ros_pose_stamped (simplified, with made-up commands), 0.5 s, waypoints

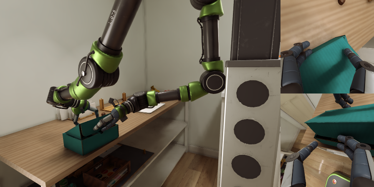R 468 60 109, 65 48 -58, 35 -87 -33, 51, tips 0 -34 146, 12 35 147, -12 34 146. L 626 -2 93, 18 -48 -86, -53 -78 33, 87, tips 0 54 145, 12 -53 147, -12 -48 147. Base. Camera -124 592 407, 55 -81 -18, -83 -55 -3
right_pose: {position: {x: 0.4677, y: 0.0595, z: 0.1094}, orientation: {x: -0.885, y: -0.097, z: -0.393, w: 0.231}}
right_gripper: {position: 0.0509}
right_thumb: {thumb_x: 0.0000, thumb_y: -0.0337, thumb_z: 0.1455}
right_index: {index_x: 0.0115, index_y: 0.0349, index_z: 0.1468}
right_middle: {middle_x: -0.0115, middle_y: 0.0337, middle_z: 0.1464}
left_pose: {position: {x: 0.6257, y: -0.0017, z: 0.0931}, orientation: {x: 0.931, y: -0.249, z: 0.155, w: 0.218}}
left_gripper: {position: 0.0875}
left_thumb: {thumb_x: 0.0000, thumb_y: 0.0541, thumb_z: 0.1451}
left_index: {index_x: 0.0115, index_y: -0.0529, index_z: 0.1465}
left_middle: {middle_x: -0.0115, middle_y: -0.0481, middle_z: 0.1470}
base: {forward: 0.0000, left: 0.0000, turn_left: 0.000}

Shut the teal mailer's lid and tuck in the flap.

right_pose: {position: {x: 0.4712, y: 0.0602, z: 0.1089}, orientation: {x: -0.891, y: -0.094, z: -0.379, w: 0.232}}
right_gripper: {position: 0.0516}
right_thumb: {thumb_x: 0.0000, thumb_y: -0.0340, thumb_z: 0.1455}
right_index: {index_x: 0.0115, index_y: 0.0357, index_z: 0.1469}
right_middle: {middle_x: -0.0115, middle_y: 0.0333, middle_z: 0.1464}
left_pose: {position: {x: 0.6250, y: -0.0014, z: 0.0919}, orientation: {x: 0.932, y: -0.247, z: 0.154, w: 0.217}}
left_gripper: {position: 0.0899}
left_thumb: {thumb_x: 0.0000, thumb_y: 0.0542, thumb_z: 0.1450}
left_index: {index_x: 0.0115, index_y: -0.0521, index_z: 0.1462}
left_middle: {middle_x: -0.0115, middle_y: -0.0534, middle_z: 0.1463}
base: {forward: 0.0001, left: -0.0002, turn_left: 0.000}
